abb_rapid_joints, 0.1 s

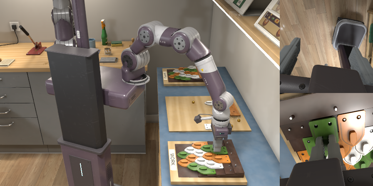R joints 107 37 40 70 0 33 -37, -65 -605 66, 0 0 -100, -94 -35 -1, 11. L joints 32 24 -7 119 0 44 -32, 364 377 263, 0 0 -100, 0 -100 0, 94. Torso joints 850. Base. Camera -1066 -698 849, 81 35 -47, 39 -92 -3
T_ROB_R: MoveAbsJ [106.8,36.8,40.2,69.9,0.4,33.4,-37.4], vmax, fine, tool0;
T_ROB_R: g_MoveTo 10.9;
T_ROB_L: MoveAbsJ [32.0,23.8,-6.8,118.6,0.2,44.4,-32.1], vmax, fine, tool0;
T_ROB_L: g_MoveTo 94.0;
Set_torso [850.1];
Set_base [0.0,0.0,0.0];

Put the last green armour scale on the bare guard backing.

T_ROB_R: MoveAbsJ [106.8,37.7,40.2,69.4,0.4,33.2,-37.6], vmax, fine, tool0;
T_ROB_R: g_MoveTo 0.0;
Set_base [0.1,0.0,0.0];
